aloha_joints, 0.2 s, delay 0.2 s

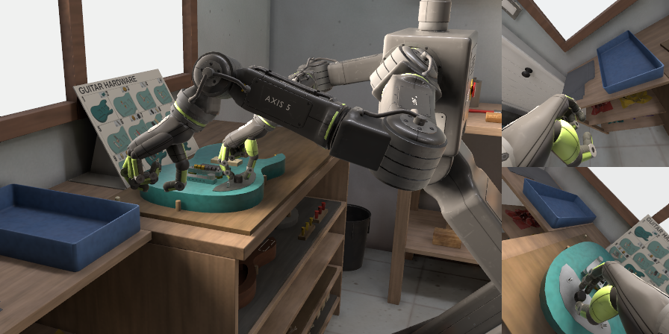R joints 77 5 -92 102 38 -83 80, 428 120 79, 3 0 -100, 94 34 3, 21, tips 15 28 124, 23 64 125, 6 63 125, -10 42 56, -22 41 51. L joints 129 108 -112 107 69 -74 22, 363 578 185, 0 0 -100, -92 -39 0, 11, tips 17 -28 106, 17 -65 108, 7 -44 74, -10 -40 66, -21 -39 59. Torso joints 374. Base. Camera -121 1306 496, 38 -88 -29, -92 -40 1
[2.259, 1.889, -1.961, 1.861, 1.204, -1.287, 0.388, 0.12, 0.017, -0.028, 0.106, 0.017, -0.065, 0.108, 0.007, -0.044, 0.074, -0.010, -0.040, 0.066, -0.021, -0.039, 0.059, 1.337, 0.082, -1.605, 1.784, 0.666, -1.443, 1.401, 0.22, 0.015, 0.028, 0.124, 0.023, 0.064, 0.125, 0.006, 0.063, 0.125, -0.010, 0.042, 0.056, -0.022, 0.041, 0.051, 0.374, 0.000, 0.000, 0.000]

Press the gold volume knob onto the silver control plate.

[2.259, 1.889, -1.961, 1.860, 1.204, -1.287, 0.387, 0.12, 0.017, -0.028, 0.106, 0.017, -0.065, 0.108, 0.007, -0.044, 0.074, -0.010, -0.040, 0.066, -0.022, -0.039, 0.059, 1.348, 0.082, -1.592, 1.793, 0.681, -1.457, 1.397, 0.30, 0.015, 0.025, 0.124, 0.023, 0.068, 0.125, 0.006, 0.069, 0.125, -0.010, 0.040, 0.062, -0.022, 0.039, 0.055, 0.374, 0.000, 0.000, 0.000]
